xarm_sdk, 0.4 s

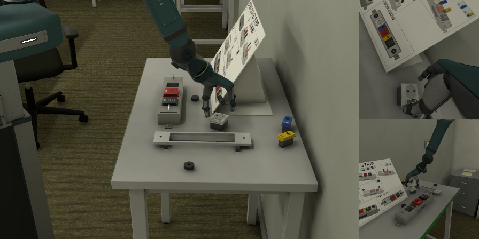R 267 595 908, 7 0 -100, 26 97 2, 44, tips 15 6 124, 15 87 126, 6 44 74. Base. Camera 1156 -211 1536, -71 52 -48, 60 80 -2
arm.set_servo_cartesian([266.7, 595.0, 907.6, 179.0, 4.1, 165.0])
arm.set_gripper_position(391)
arm.move_thumb(15.1, 6.5, 124.3)
arm.move_index(15.1, 87.4, 125.8)
arm.move_middle(6.4, 43.9, 74.2)
base.move(0.0, 0.0, 0.0)

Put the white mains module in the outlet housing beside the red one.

arm.set_servo_cartesian([260.1, 592.8, 901.9, 179.3, 31.5, 196.7])
arm.set_gripper_position(388)
arm.move_thumb(15.1, 6.6, 124.3)
arm.move_index(15.2, 88.1, 125.8)
arm.move_middle(6.4, 43.9, 74.3)
base.move(0.3, 0.0, 0.0)
